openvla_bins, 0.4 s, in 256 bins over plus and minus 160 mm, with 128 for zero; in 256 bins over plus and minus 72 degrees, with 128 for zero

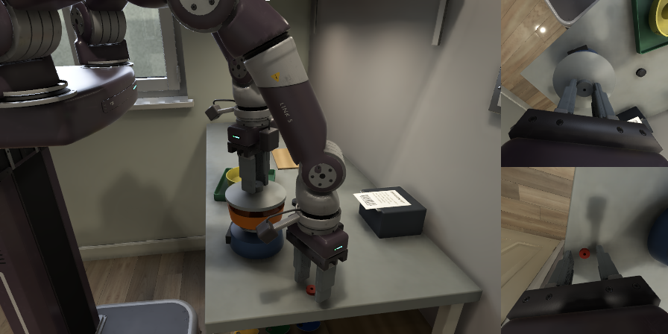R 107 202 562, 2 91 41, -52 -34 79, 44. L 9 29 640, 3 91 42, 64 -34 69, 30. Base. Camera 437, -2 -91 -41

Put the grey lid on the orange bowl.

128 131 130 128 128 128 118 128 131 129 128 128 128 56 128 128 128
